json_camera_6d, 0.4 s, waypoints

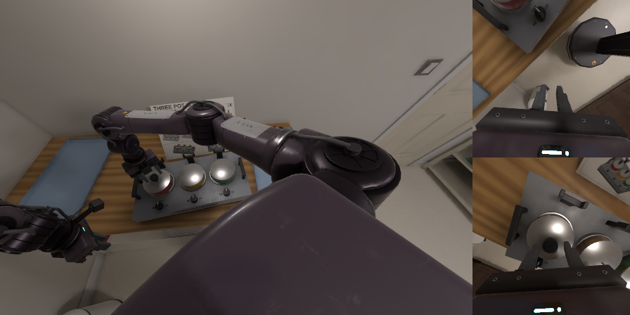R -355 75 669, 0 57 82, 75 -54 38, 50. L -408 260 481, 0 57 82, 75 54 -37, 20. Base. Head -45 55. Camera 762, 0 -57 -82
{"right": {"position": [-0.355, 0.075, 0.669], "rotation": [-0.663, -0.617, 0.424, 0.748, -0.543, 0.380], "gripper": 0.050}, "left": {"position": [-0.408, 0.260, 0.481], "rotation": [0.660, -0.618, 0.427, 0.752, 0.544, -0.372], "gripper": 0.020}, "base": [0.000, 0.000, 0.000], "head": [-0.785, 0.961]}

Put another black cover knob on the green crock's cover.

{"right": {"position": [-0.290, 0.025, 0.670], "rotation": [-0.670, -0.613, 0.419, 0.742, -0.550, 0.382], "gripper": 0.050}, "left": {"position": [-0.408, 0.260, 0.482], "rotation": [0.660, -0.618, 0.428, 0.752, 0.545, -0.372], "gripper": 0.020}, "base": [0.000, 0.000, 0.000], "head": [-0.784, 0.961]}
